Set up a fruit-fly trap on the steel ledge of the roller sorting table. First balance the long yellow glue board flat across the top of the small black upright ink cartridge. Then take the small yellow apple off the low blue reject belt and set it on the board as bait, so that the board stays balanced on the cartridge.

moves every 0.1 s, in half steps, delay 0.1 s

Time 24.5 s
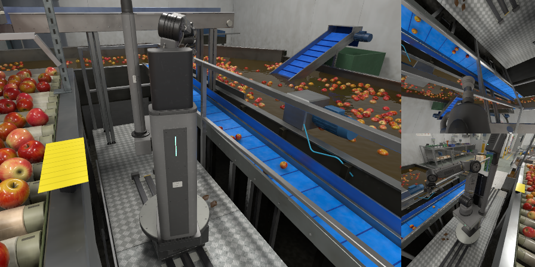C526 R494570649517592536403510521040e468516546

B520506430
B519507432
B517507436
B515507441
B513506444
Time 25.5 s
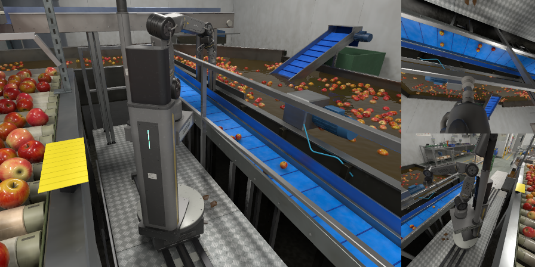C526 R522570642530592526420510559040e457516558

B504503473
B503503478
B502503484
B502502490
B501500495
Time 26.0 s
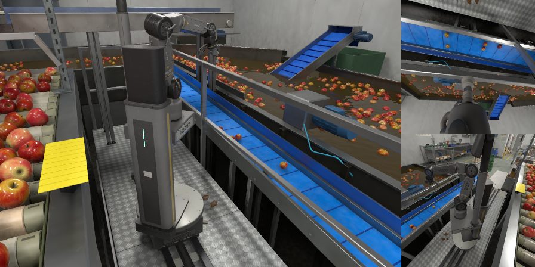C526 R526570638532592523425510565040e454516560

hold
hold
hold
hold
hold
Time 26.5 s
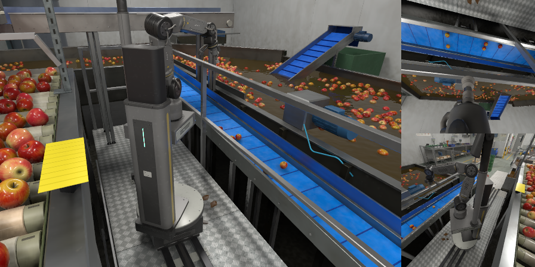C526 R527570638532592523425510566040e454516561

R500502500
R500508500e500508500
R500516500e500518500
R500526500e500528500
R500536500e500536500
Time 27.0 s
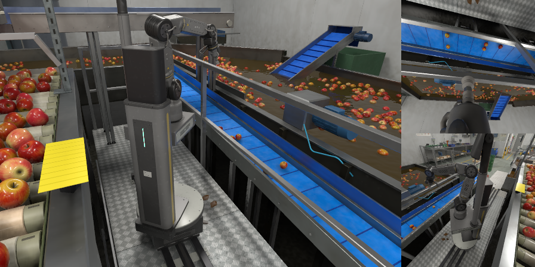C526 R527574638532592523425510566040e454520561

R500546500e500540500
R500552500e501540502
R500546500e500540500
R500542500e500540500
R500538500e500540500
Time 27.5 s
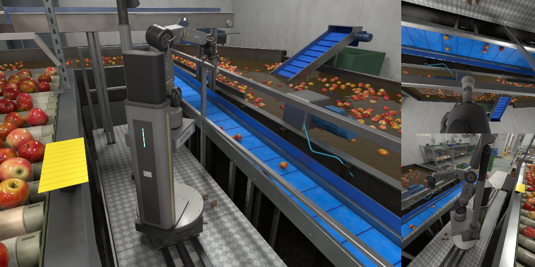C526 R527585638532592523425510566040e454529561

R500540500e500540500
R500540500e500540500
R500538500e500540500
R500540500e500540500
R500538500e500540500
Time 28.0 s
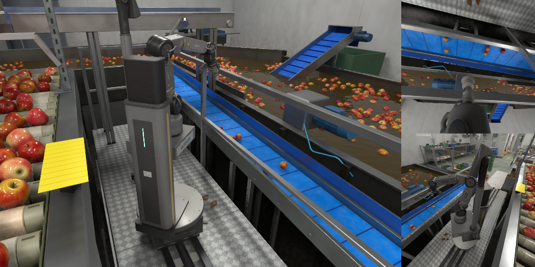C526 R527598638532592523425510566040e454542561

R500540500e500540500
R500538500e500540500
R500538500e500540500
R500538500e500540500
R500540500e500540500
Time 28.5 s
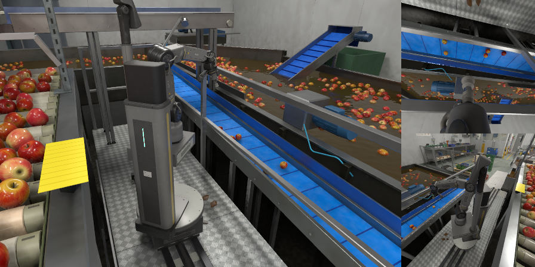C526 R527608638532592523425510566040e454553561

R500540500e500540500
R500542500e500540500
R500540500e500540500
R500536500e500540500
R500530500e499540498
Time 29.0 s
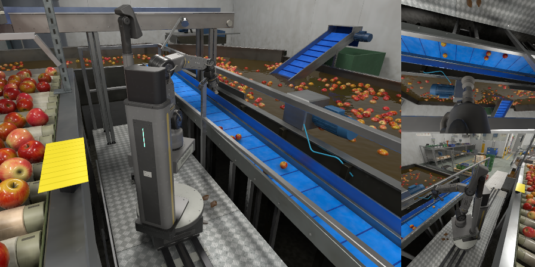C526 R527619638532592523425510566040e454564561

R500522500e499534498
R500512500e499520498
hold
hold
hold
